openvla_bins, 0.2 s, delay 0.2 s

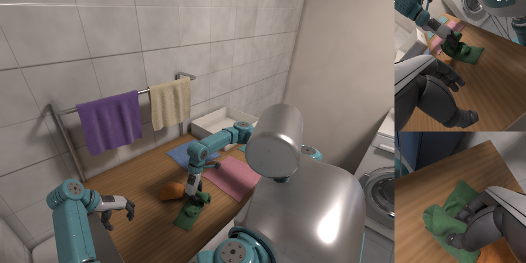R 2 285 875, 21 64 73, -52 71 -47, 13, tips 15 28 125, 21 55 126, 4 57 125. L -269 315 684, 1 86 51, -78 32 -53, 50, tips 15 -14 124, 21 -79 126, 4 -79 125. Base. Camera 762, -1 -86 -51

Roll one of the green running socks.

121 134 120 148 129 114 0 128 128 128 128 128 128 128 128 128 128 128 128 128 128 128 134 128 128 128 128 128 128 128 128 128 128 128 128
